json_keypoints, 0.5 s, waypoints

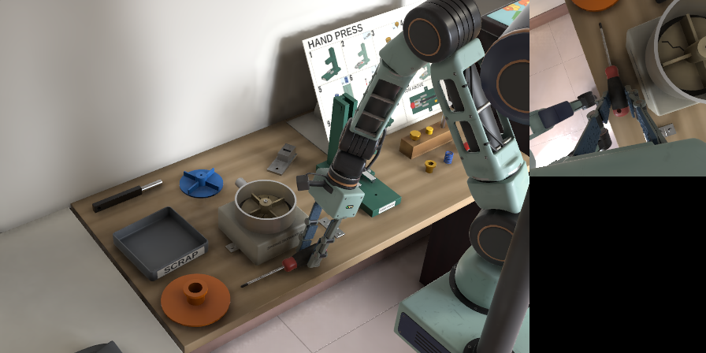R 380 119 814, 6 31 -95, 99 -13 2, 32. Base. Camera -466 935 1949, 61 -49 -63, -61 -79 3
{"arm": {"points": [373.2, 82.3, 928.0, 354.5, 122.7, 813.6, 406.1, 116.1, 814.7]}, "base": [0.0, 0.0, 0.000]}

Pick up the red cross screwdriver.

{"arm": {"points": [372.4, 79.6, 915.9, 369.9, 120.5, 802.7, 389.5, 116.7, 802.6]}, "base": [0.0, -0.2, 0.000]}
